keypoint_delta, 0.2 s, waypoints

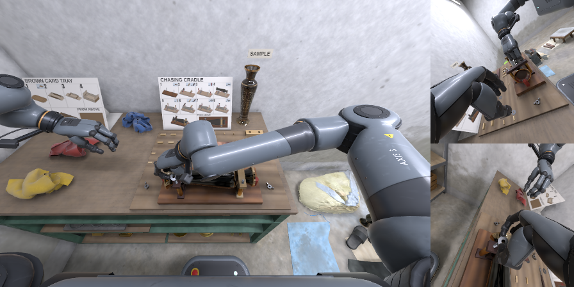R -140 435 246, 0 100 -3, -97 1 26, 7, tips 18 29 107, 25 61 108, 6 45 65, -13 42 58. L -381 379 328, 26 97 3, -95 26 -16, 34, tips 17 -22 124, 26 -72 125, 6 -71 125, -13 -40 67. Base. Head 0 47. Camera 600, 0 73 68, 100 0 0

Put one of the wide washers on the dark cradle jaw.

R504502498494499495508499491t501502499i500497500m500500500r500499501 L501500501493502498502500499t500501500i500500500m500501499r500500499 B500500499 E503499
